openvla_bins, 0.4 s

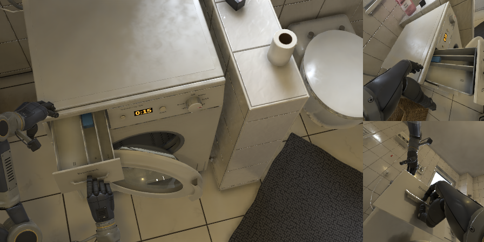R -281 178 1526, -25 -78 56, -1 -58 -81, 4, tips 18 32 106, 18 59 108, 7 44 64, -10 43 56, -22 41 52. L -408 23 1441, -4 41 91, -51 78 -38, 96, tips 15 12 123, 21 -106 124, 4 -106 125, -13 -107 122, -28 -104 102. Camera 2242, 4 -41 -91

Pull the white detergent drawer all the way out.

136 157 108 128 128 128 58 127 123 128 127 135 128 128 128 134 128 126 133 129 126 131 128 128 128 128 128 128 255 128 128 128 128 128 128 128 128 128 128 128 128 128 128 128
